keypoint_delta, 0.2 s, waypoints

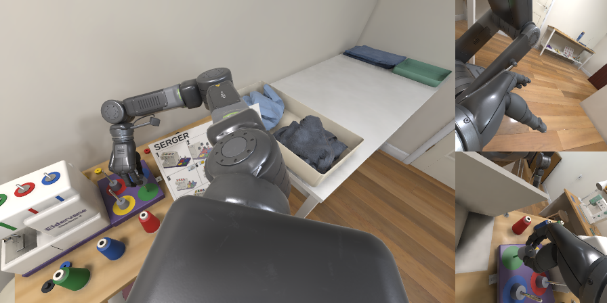R -296 529 339, 0 100 -1, 8 -1 -100, 22, tips 15 28 124, 24 65 125, 6 65 126, -10 43 56, -22 42 51. L 4 881 -423, 65 47 -60, -68 3 -73, 96, tips 15 12 123, 21 -106 124, 4 -106 125, -13 -107 122, -28 -104 102. Base. Head -77 49. Camera 1420, 1 75 66, 100 -2 0

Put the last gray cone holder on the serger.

R501563499500501487498501516t502526491i498487496m500488495r500500500l500500500 L500499499501502501499502502 B500500500 E501500
